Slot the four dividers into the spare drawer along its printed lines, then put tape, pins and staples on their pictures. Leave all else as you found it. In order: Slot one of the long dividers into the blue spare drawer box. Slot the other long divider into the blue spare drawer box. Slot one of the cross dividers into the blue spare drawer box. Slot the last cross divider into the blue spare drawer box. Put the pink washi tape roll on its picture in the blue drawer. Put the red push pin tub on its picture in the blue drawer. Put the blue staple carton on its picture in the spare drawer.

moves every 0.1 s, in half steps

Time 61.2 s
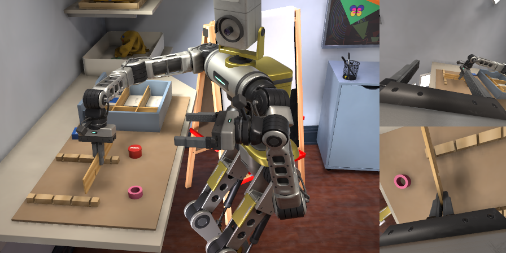C528 R422690546498598483401500512005e447641624 L492621476403507522522501597110e564684483

R502470500
R500486498
hold
R500500500
hold
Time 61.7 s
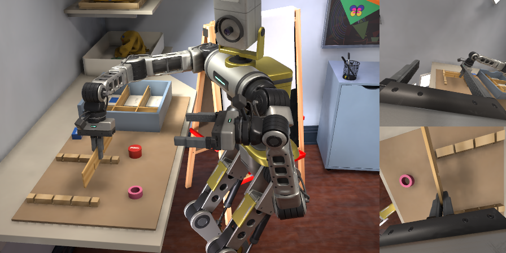C528 R423686546498598483401501512005e447639624 L492621476403507522522500597110e564684483

R499500504500498500500
R501494516500494500500
R504486537500490500500
R505474570500480500500
R508466599500472500500
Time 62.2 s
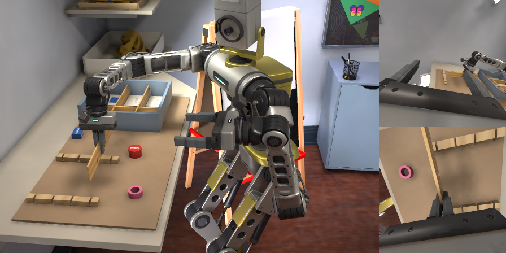C528 R423683555500598482400500503005e445639633 L492621476403507522522500597110e564684483

R509460617500468500500
R511460621500466498500
R511464623500466498500
R512470626502466500500
R512478628502464500500
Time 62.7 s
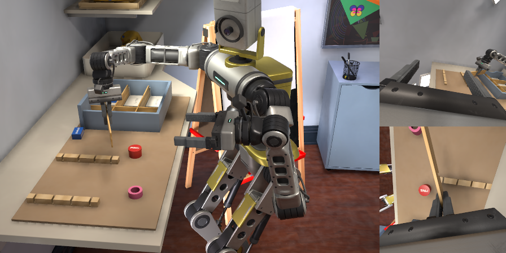C528 R426674584504598482403500476005e446637663 L492621476403507522522500597110e564684483

R512488629502464498500
R512498629500464498500
R512502629500464498500
R511502631502466498500
R511502631502466500500
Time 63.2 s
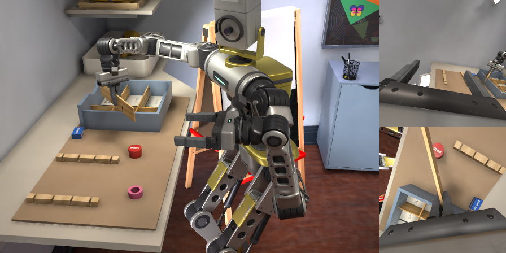C528 R429672618509598485416500446005e459638690 L492621476403507522522500597110e564684483

R512502629500466500500
R510504629500466500500
R510504629502464498500
R510502629502464498500
R512502629502466500500
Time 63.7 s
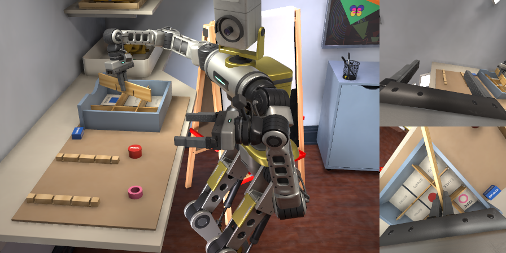C528 R432673657514598490440500420005e478637707 L492621476403507522522500597110e564684483

R510502627500466500500
R509508617500466500500
R506516600502468500500
R505530572502474500500
R502540541500480500500
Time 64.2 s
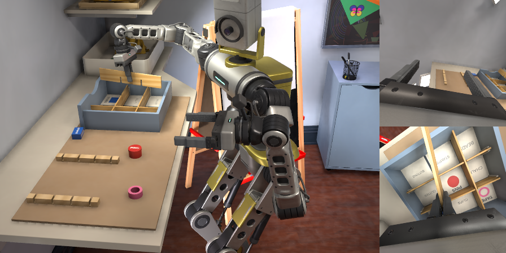C528 R434677686516598494465500406005e492635714 L492621476403507522522501597110e564684483

R499538518500484500500
R499528504502490500500
R500514500
hold
hold
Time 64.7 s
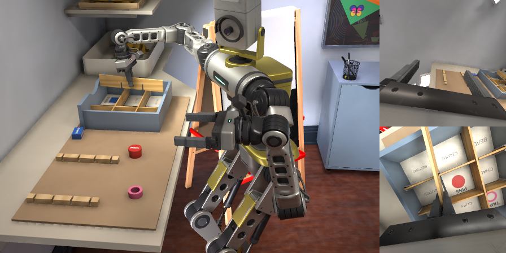C528 R434683688517599496473501404005e493634715 L492621476403507522522501597110e564684483

hold
hold
hold
R498498500
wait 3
R498514498498500500500
R498526498498498500500
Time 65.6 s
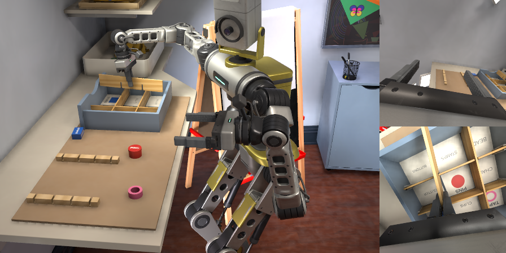C528 R434683688516599496473500404005e493635715 L492621476403507522522501597110e564684483

R498526500498488500500
R500518502500480502500
R500516502500480502500
R502514500500484500500
R500518500500490500500
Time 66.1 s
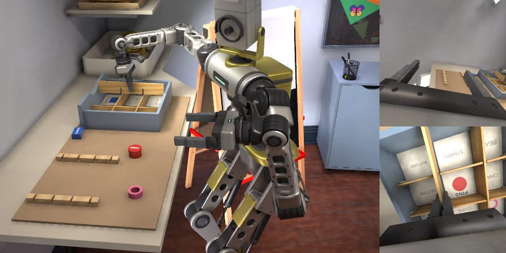C528 R434690688517599497487499401005e492635714 L492621476403507522522501597110e564684483

R500522500
R500530500
R500536500
R500542500
R500544500
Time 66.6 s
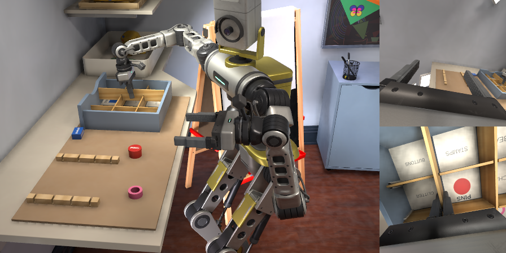C528 R434698688517599497488499401005e492635714 L492621476403507522522501597110e564684483

R500540500
R500532500
R500516500
R500504500
hold
hold
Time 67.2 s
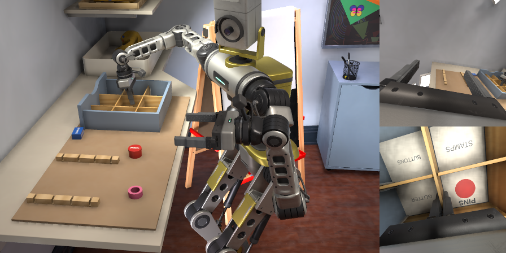C528 R434705688517599498488500401005e491636714 L492621476403507522522501597110e564684483

R500504500500500500518
hold
hold
R500498500
R500490500
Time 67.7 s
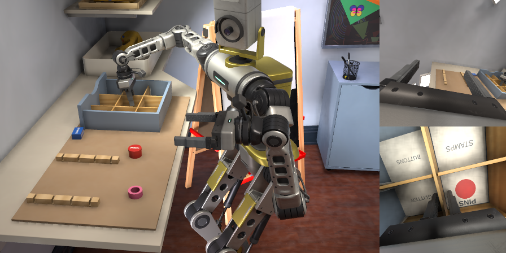C528 R434705688517599498488500401023e491636714 L492621476403507522522500597110e564684483

R500476500
R500452500
R500422500
R501406494500502500500
R503408482500508500500
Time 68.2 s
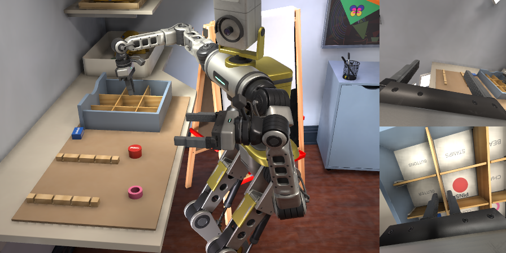C528 R434690688516599497488499401023e492634714 L492621476403507522522501597110e564684483

R504424460500516498540
R507446434500526498540
R511468409500538500526
R514484391500546500500
R515494381500550500500e459506479
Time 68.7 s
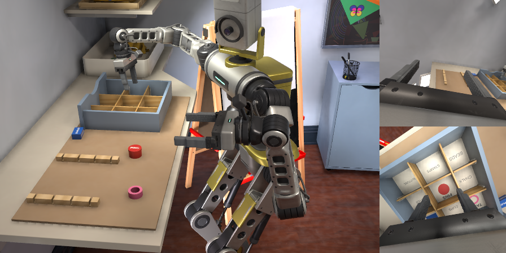C528 R436676668515599493461500408066e486636712 L492621476403507522522501597110e564684483

R514498377500552500500e454502474 Le500498502
R514498377500552500500e446502469
R514498377500552500500e437504462
R514500377500552500500
R514498377500554502500
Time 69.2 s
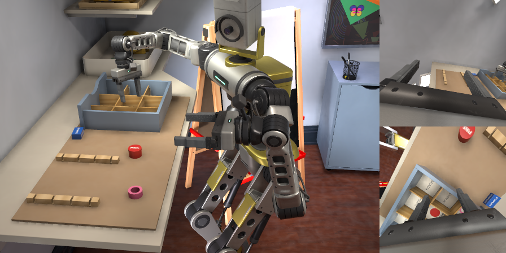C528 R440676638511599488426500433066e470637702 L492621476403507522522501597110e564684484

R514496379498554502500
R514496379498552500500
R514498379500552500500
R514502379500552500500e439494403
R514504379500552500500e448490398
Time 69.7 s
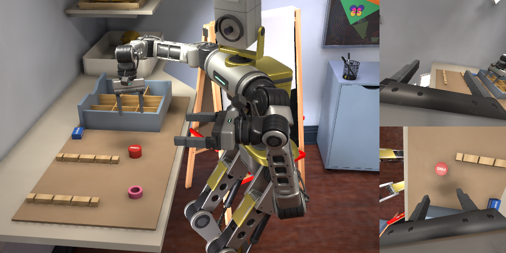C528 R444675601503599485402500479066e452637679 L492621476403507522522501597110e564684483

R513506381500554500500
R513508381500554500500
R515510381500552500500
R515510381500552500500
R513510381498552500500
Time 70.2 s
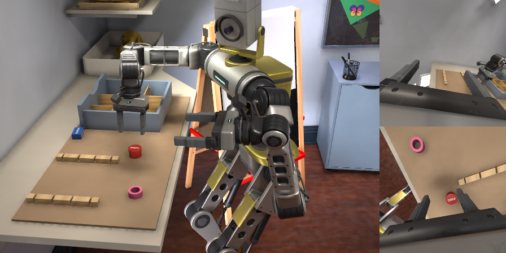C528 R448678569496599487404500528066e444636647 L492621476403507522522501597110e564684484

R513510381498552500500
R513510381500552500500
R513512383500552500500
R513514385500550500500
R509528404498542500500
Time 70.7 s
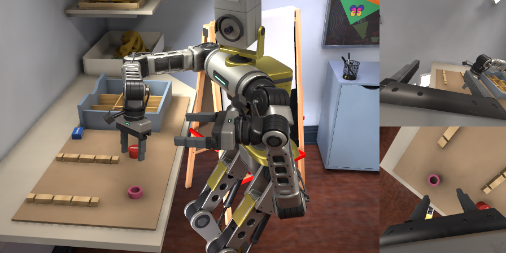C528 R452680540491599490424500566066e450634613 L492621476403507522522500597110e564683484

R506552436498528500500
R501566468498516500500
R498562488
R498542498
R498518502500500500500
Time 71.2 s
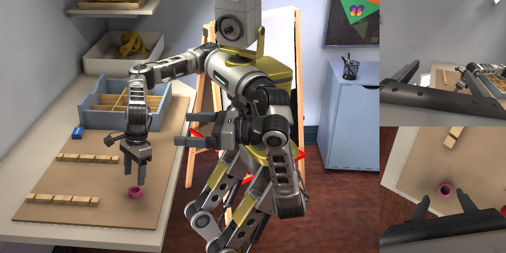C528 R453695527490599491438501578066e456641604 L492621476403507522522501597110e564683484

hold
hold
hold
R499524506
R498548510502500498500
